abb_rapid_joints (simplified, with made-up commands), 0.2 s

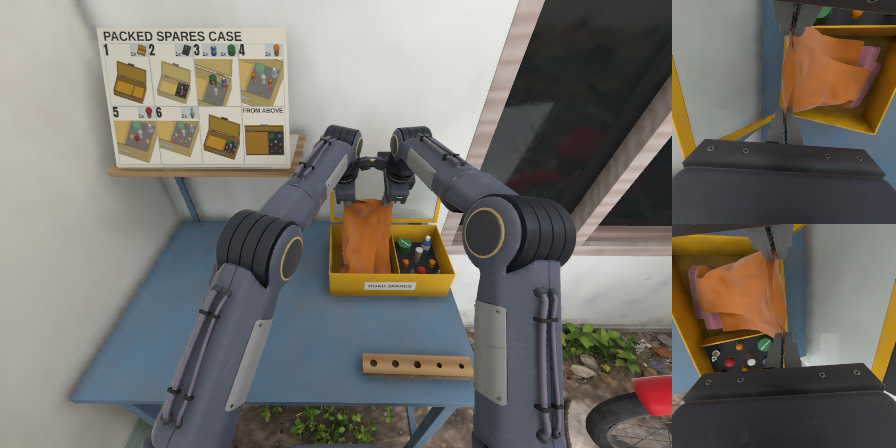R joints -16 48 -9 51 -13 63 -80, 693 -140 222, 36 7 -93, 93 0 36, 3. L joints -32 64 -21 33 -3 71 -69, 692 -31 222, 36 -8 -93, -93 0 -36, 2. Torso joints 475. Base. Head 0 41. Camera 58 -1 697, 75 0 -66, 0 -100 0
T_ROB_R: MoveAbsJ [-15.5,48.4,-9.1,50.7,-12.8,62.9,-80.0], v10, fine, tool0;
T_ROB_R: g_MoveTo 2.9;
T_ROB_L: MoveAbsJ [-32.1,64.2,-21.5,32.8,-2.6,70.6,-69.4], v10, fine, tool0;
T_ROB_L: g_MoveTo 2.4;
Set_torso [475.2];
Set_base [0.0,0.0,0.0];
Set_head [0.1,41.4];

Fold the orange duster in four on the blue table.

T_ROB_R: MoveAbsJ [-15.3,49.4,-8.9,49.1,-12.8,63.1,-80.2], v40, fine, tool0;
T_ROB_R: g_MoveTo 0.0;
T_ROB_L: MoveAbsJ [-31.6,65.1,-21.5,31.3,-2.7,70.5,-69.6], v40, fine, tool0;
T_ROB_L: g_MoveTo 4.2;
Set_base [0.0,-0.2,0.0];
